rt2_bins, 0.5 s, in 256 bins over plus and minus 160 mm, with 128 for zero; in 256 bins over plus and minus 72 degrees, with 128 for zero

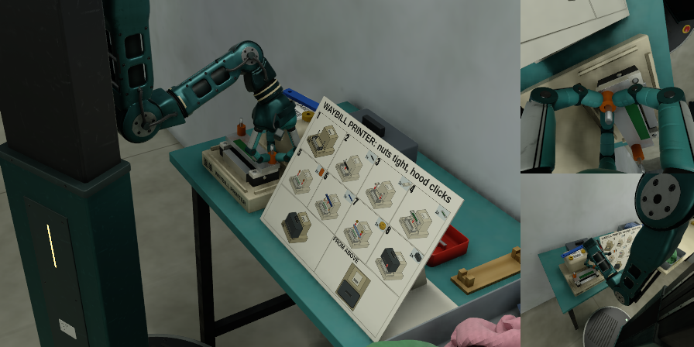R 325 -147 91, 0 3 -100, -19 98 3, 15, tips 0 -15 135, 14 8 135, -14 8 135. Base. Camera -841 -956 994, 68 49 -55, 59 -81 0

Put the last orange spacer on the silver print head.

0 128 128 128 128 128 128 213 128 121 130 135 134 133 121 135 132 128 128 128
